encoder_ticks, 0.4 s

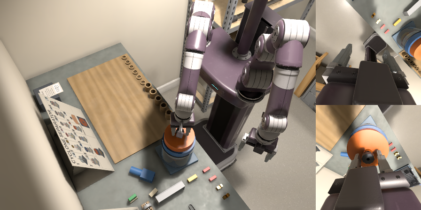R joints -46 38 24 69 0 49 168, 397 158 247, 0 0 -100, -85 53 0, 50. L joints 52 3 17 125 0 34 -20, 234 412 320, 0 0 -100, 53 -85 0, 94. Torso joints 848. Base. Camera 805 601 1313, -31 -47 -82, -85 53 1
1527,2476,2325,2828,2049,2609,3957,50,2640,2083,2246,3468,2047,2439,1821,94,848,0,0,2048

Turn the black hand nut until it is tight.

1531,2473,2327,2832,2053,2605,3462,50,2639,2082,2246,3469,2047,2438,1822,94,849,0,0,2048
